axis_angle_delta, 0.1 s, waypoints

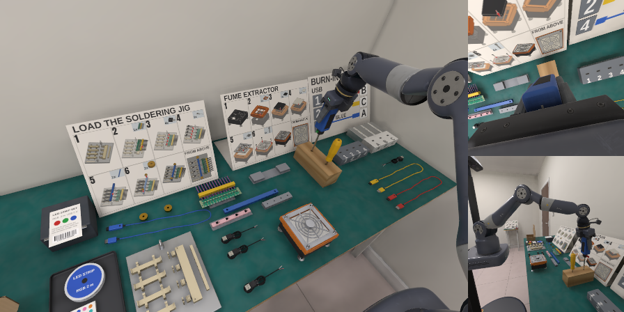R 694 -251 233, 25 1 -97, 3 -100 -1, 42. Base. Camera 196 405 701, 63 -37 -69, -43 -90 8

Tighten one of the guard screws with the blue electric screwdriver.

position: -1.2 0.7 3.5; rotation: -0.16 -0.41 -0.90 0.7; gripper: 3.2
base: 0.0 -0.1 0.0
